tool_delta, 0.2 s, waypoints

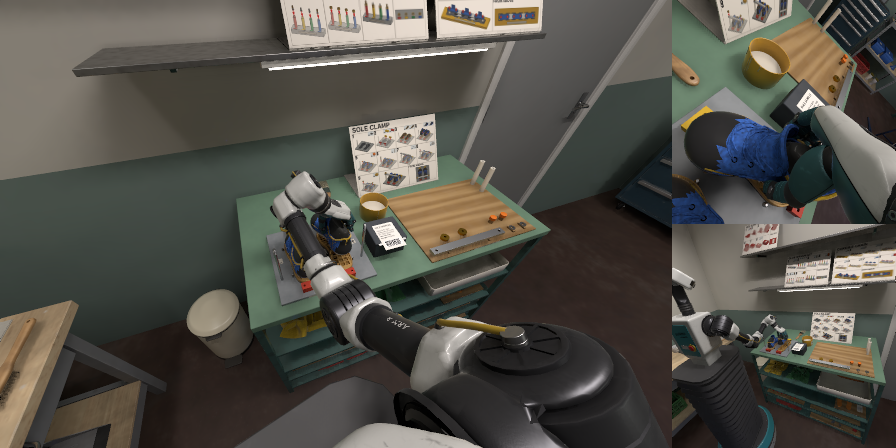R -8 578 560, -7 100 0, 87 7 48, 55, tips 16 12 124, 22 82 125, 4 83 125, -12 83 121, -28 89 109. Base. Head -30 45. Camera 710, 0 71 71, 100 0 0

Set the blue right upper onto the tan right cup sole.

R490506525494501517486t500530493i499484498m500490498r500497500l500500500 B500499500 E501500
